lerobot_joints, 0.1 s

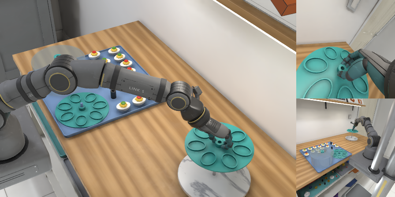R joints 30 53 -10 51 5 36 31, 615 -367 165, 26 12 -96, 49 -87 2, 18, tips 13 23 104, 20 53 105, 5 53 105. Torso joints 588. Base. Camera 30 -991 1021, 37 67 -64, 88 -48 0
{"j1.pos": 29.7, "j2.pos": 53.1, "j3.pos": -9.9, "j4.pos": 50.8, "j5.pos": 4.5, "j6.pos": 35.6, "j7.pos": 30.8, "grip.pos": 22, "thumb_x.pos": 13.4, "thumb_y.pos": 22.8, "thumb_z.pos": 104.2, "index_x.pos": 20.3, "index_y.pos": 53.4, "index_z.pos": 105.4, "middle_x.pos": 5.3, "middle_y.pos": 53.1, "middle_z.pos": 105.0, "t1.pos": 587.5, "forward.pos": 0.0, "left.pos": 0.0, "turn_left.pos": 0.0}

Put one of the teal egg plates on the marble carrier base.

{"j1.pos": 29.7, "j2.pos": 53.5, "j3.pos": -9.9, "j4.pos": 51.3, "j5.pos": 4.6, "j6.pos": 34.8, "j7.pos": 30.8, "grip.pos": 4, "thumb_x.pos": 15.4, "thumb_y.pos": 41.8, "thumb_z.pos": 98.2, "index_x.pos": 18.5, "index_y.pos": 42.8, "index_z.pos": 101.7, "middle_x.pos": 5.3, "middle_y.pos": 46.1, "middle_z.pos": 102.0, "t1.pos": 587.6, "forward.pos": 0.2, "left.pos": -0.1, "turn_left.pos": 0.0}
